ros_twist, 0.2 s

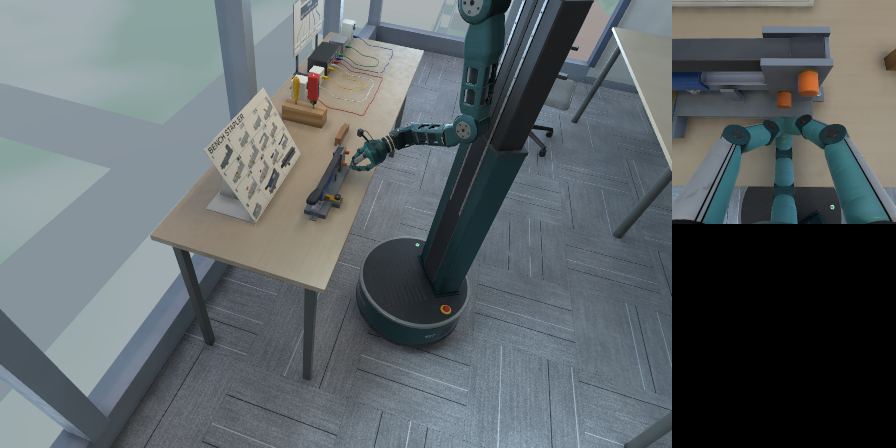R 330 -147 58, 57 -31 -76, -75 -57 -33, 0, tips 0 -5 152, 6 3 151, -6 3 153. Base. Camera 709 1037 1024, -19 -67 -72, -98 20 7

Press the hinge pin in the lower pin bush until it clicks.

twist: {linear: {x: -0.138, y: 0.052, z: 0.042}, angular: {x: 0.37, y: 0.81, z: 0.11}}
gripper: {position: 0.008}
thumb: {thumb_x: 0.000, thumb_y: -0.174, thumb_z: 0.063}
index: {index_x: 0.172, index_y: 0.102, index_z: 0.087}
middle: {middle_x: -0.182, middle_y: 0.102, middle_z: 0.092}
cmd_vel: {linear: {x: 0.000, y: 0.000}, angular: {z: 0.00}}
